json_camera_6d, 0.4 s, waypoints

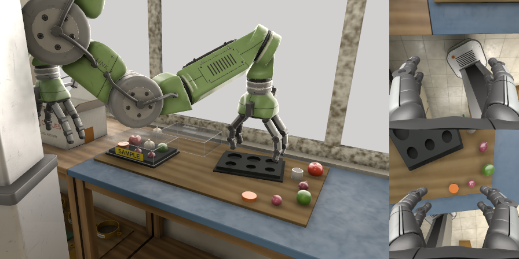R 158 45 795, 5 91 42, 80 21 -56, 101, tips 18 -59 147, 18 58 147, -18 58 147, -18 -58 147. L -373 7 860, 3 94 34, 84 16 -52, 126, tips 18 74 147, 18 -74 147, -18 -74 147, -18 74 147. Base. Camera 455, 2 -94 -33
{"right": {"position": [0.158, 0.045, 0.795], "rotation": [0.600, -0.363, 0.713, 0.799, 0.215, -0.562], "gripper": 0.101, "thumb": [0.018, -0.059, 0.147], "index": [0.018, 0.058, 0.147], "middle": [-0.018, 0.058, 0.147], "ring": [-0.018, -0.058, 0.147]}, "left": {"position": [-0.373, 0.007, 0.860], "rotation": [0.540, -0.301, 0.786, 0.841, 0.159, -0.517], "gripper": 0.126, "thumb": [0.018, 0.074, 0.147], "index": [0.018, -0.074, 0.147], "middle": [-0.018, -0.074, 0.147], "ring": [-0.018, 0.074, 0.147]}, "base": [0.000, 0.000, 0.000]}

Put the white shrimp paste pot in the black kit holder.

{"right": {"position": [0.205, 0.048, 0.833], "rotation": [0.686, -0.422, 0.593, 0.715, 0.236, -0.659], "gripper": 0.076, "thumb": [0.018, -0.049, 0.147], "index": [0.018, 0.040, 0.147], "middle": [-0.018, 0.040, 0.147], "ring": [-0.018, -0.040, 0.147]}, "left": {"position": [-0.373, 0.008, 0.860], "rotation": [0.540, -0.301, 0.786, 0.841, 0.159, -0.517], "gripper": 0.126, "thumb": [0.018, 0.074, 0.147], "index": [0.018, -0.074, 0.147], "middle": [-0.018, -0.074, 0.147], "ring": [-0.018, 0.074, 0.147]}, "base": [0.000, 0.000, 0.000]}
